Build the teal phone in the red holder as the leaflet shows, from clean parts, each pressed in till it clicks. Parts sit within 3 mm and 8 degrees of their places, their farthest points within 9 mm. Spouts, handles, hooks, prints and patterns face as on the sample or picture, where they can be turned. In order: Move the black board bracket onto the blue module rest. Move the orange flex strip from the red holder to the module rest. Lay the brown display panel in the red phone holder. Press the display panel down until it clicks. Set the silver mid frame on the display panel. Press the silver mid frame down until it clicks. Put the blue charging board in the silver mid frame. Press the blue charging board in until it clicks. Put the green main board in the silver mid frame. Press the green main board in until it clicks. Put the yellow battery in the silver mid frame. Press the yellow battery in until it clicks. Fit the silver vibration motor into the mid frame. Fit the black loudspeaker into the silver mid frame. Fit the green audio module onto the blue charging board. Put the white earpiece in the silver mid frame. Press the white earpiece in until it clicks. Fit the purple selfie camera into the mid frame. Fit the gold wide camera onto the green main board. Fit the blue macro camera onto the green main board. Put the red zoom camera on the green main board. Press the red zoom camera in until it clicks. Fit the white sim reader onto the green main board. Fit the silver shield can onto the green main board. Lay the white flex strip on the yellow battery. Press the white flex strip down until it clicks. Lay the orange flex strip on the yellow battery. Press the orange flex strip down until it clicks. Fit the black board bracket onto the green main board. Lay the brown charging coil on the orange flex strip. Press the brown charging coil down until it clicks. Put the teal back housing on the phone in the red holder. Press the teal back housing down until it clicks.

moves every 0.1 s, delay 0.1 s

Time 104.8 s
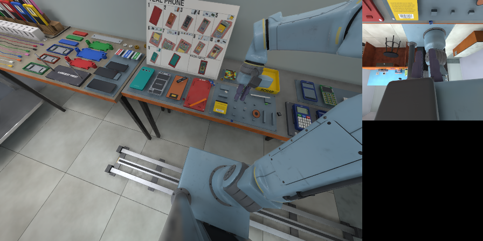C562 R553593323487590457599510489012e563514270

hold
hold
hold
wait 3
B500504500
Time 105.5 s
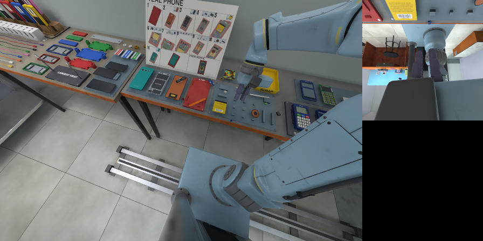C562 R553593323487590458599510489012e563514271

B500515500
B500530500
B500543500
B500550500
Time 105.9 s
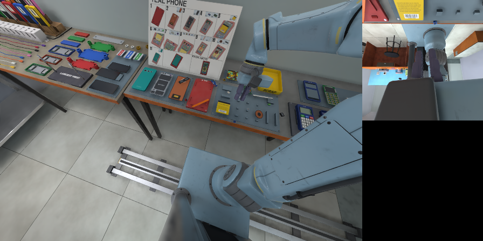C562 R553593323486590458599510489012e562514271

B500551500
B500546500
B500536500
B500522500
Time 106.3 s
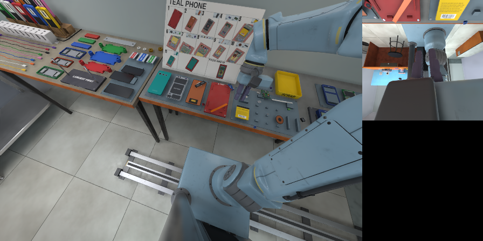C562 R553593323487590458599510489012e563514270

hold
hold
hold
hold
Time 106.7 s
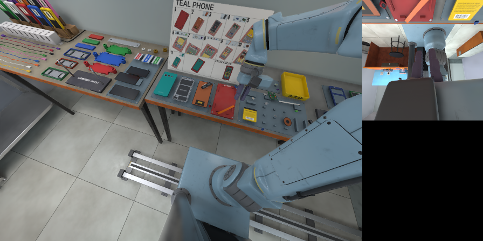C562 R553593323487590458599510489012e562514271

hold
hold
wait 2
B500504500
B500516500
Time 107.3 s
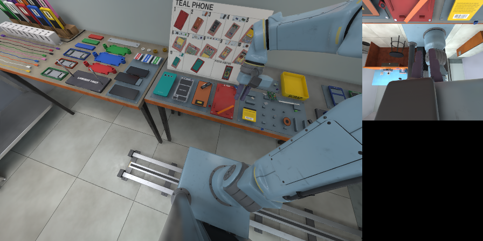C562 R553593323486590458599510489012e563514271

B500530500
B500538500
B500535500
B500522500
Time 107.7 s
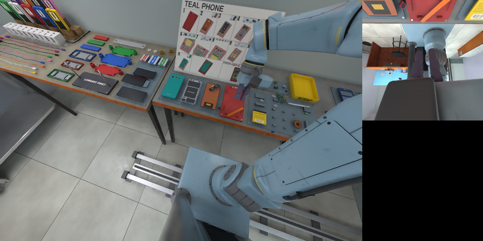C562 R553593323486590458599510489012e563514270

hold
hold
hold
hold
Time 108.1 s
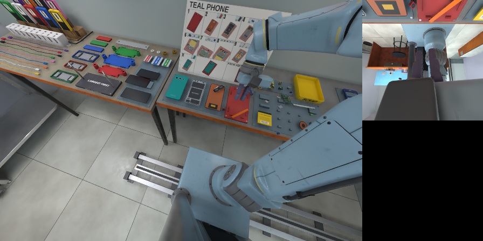C562 R553593323487590458599510489012e562514271

hold
hold
R488500504
R474500509
R457500515
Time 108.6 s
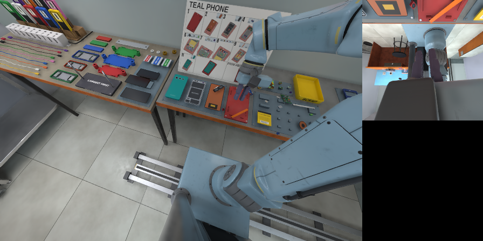C562 R551593324486590458599510489012e562514271

R447500517
R456501514
R474500508
R489500504500501500500
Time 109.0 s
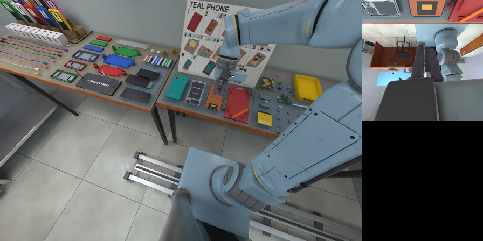C562 R532593330487589457599510490012e562516280

hold
hold
hold
R500500500
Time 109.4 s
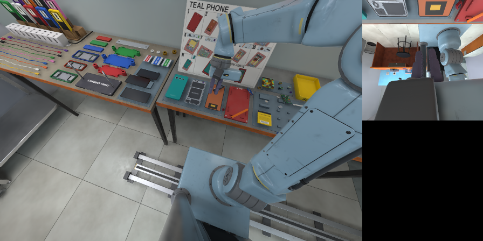C562 R529593331487589457599509489012e562517282

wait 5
R504504507502506497510
R509509516505513493500
R514515525508520489500
R517519532511526486500
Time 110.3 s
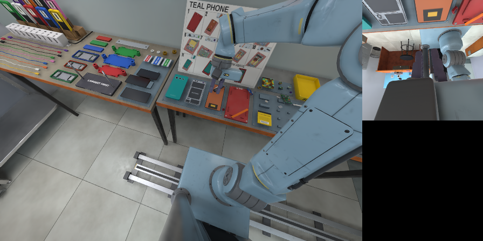C562 R531595334487592462598505480021e562517283

R520521536513530486500
R521521537514531488500
R520520535514530490500
R516517530512527493500
